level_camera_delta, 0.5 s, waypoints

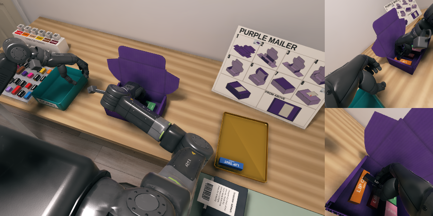R -119 710 529, 5 99 13, 32 -14 94, 21, tips 15 28 124, 21 65 125, 4 65 125, -13 66 121, -28 67 110. L -319 610 558, 26 96 -10, -75 14 -65, 36, tips 15 -21 124, 21 -72 125, 4 -72 125, -12 -73 122, -28 -75 109. Base. Camera 754, 1 83 56, 100 -2 0

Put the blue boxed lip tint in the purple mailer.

R501496499500498500501t500500500i500500500m500500500r500501500l500500500 L500500500t500500500i500501500m500500500r500500500l500500500 B500500500
